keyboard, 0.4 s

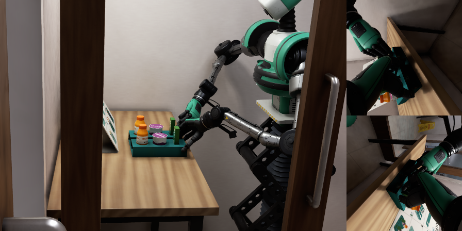R 60 642 1927, -75 66 -1, 16 17 -97, 6, tips 15 32 124, 15 63 125, 7 44 74, -10 40 66, -22 39 59. L 75 666 1795, -65 75 -15, 16 -6 -98, 80, tips 15 2 124, 21 -93 125, 4 -93 125, -12 -90 121, -28 -90 109. Base. Camera 699, 2 29 96, 100 -6 0

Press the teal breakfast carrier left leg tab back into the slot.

R> z8 index 1 -1 1 L> f1 k1 x15
